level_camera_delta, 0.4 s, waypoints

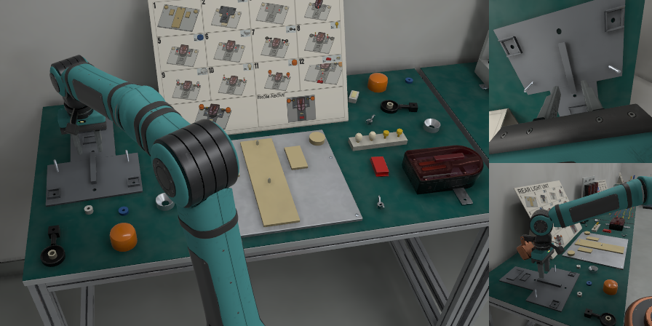R -396 971 1094, 0 100 0, -97 0 -23, 40. Base. Camera 1035, 1 68 73, 100 -1 0

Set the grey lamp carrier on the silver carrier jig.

R499544501500501500500
